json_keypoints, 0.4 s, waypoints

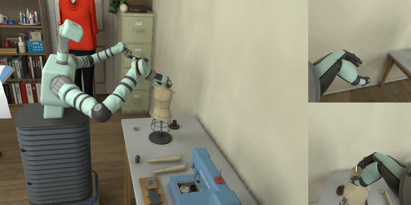R 603 -277 351, 37 59 -72, 86 -51 2, 31, tips 13 16 104, 17 59 105, 3 61 106. L 577 373 242, 12 -66 -75, -98 -18 0, 44, tips 13 -11 104, 18 -67 106, 3 -68 106. Base. Camera 231 -1526 860, 22 87 -43, 97 -22 6
{"right": {"points": [559.0, -347.4, 437.0, 581.0, -263.7, 350.1, 624.9, -289.5, 351.2], "thumb": [12.7, 16.5, 104.5], "index": [17.4, 58.8, 105.0], "middle": [3.4, 61.3, 105.7]}, "left": {"points": [562.9, 451.4, 330.9, 545.9, 367.0, 241.6, 608.6, 378.5, 241.5], "thumb": [12.6, -11.0, 104.2], "index": [17.7, -67.2, 105.6], "middle": [3.2, -67.6, 105.5]}, "base": [0.0, 0.0, 0.000]}

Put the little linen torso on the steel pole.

{"right": {"points": [559.4, -346.3, 434.5, 586.9, -265.7, 347.8, 619.8, -285.0, 348.7], "thumb": [12.7, 17.9, 104.5], "index": [17.4, 58.3, 105.0], "middle": [3.4, 60.8, 105.7]}, "left": {"points": [562.8, 451.6, 331.0, 545.5, 367.1, 241.6, 608.7, 378.7, 241.5], "thumb": [12.9, -11.2, 105.0], "middle": [3.3, -67.7, 105.6]}, "base": [0.0, 0.1, 0.000]}
